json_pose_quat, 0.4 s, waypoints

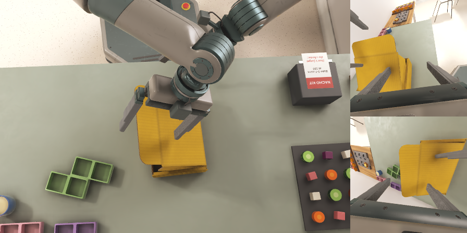R 754 -52 205, 21 -48 -85, 18 88 -45, 128. L 600 17 123, 20 -72 -66, -98 -12 -17, 127. Base. Camera 923 -28 899, -26 5 -96, 16 99 1
{"right": {"position": [0.754, -0.052, 0.205], "rotation": [0.127, 0.064, 0.960, -0.241], "gripper": 0.128}, "left": {"position": [0.600, 0.017, 0.123], "rotation": [0.212, 0.659, -0.628, 0.355], "gripper": 0.127}, "base": [0.000, 0.000, 0.000]}

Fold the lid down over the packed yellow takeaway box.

{"right": {"position": [0.755, -0.051, 0.168], "rotation": [0.130, 0.063, 0.960, -0.242]}, "left": {"position": [0.608, 0.063, 0.138], "rotation": [0.214, 0.660, -0.631, 0.348], "gripper": 0.081}}
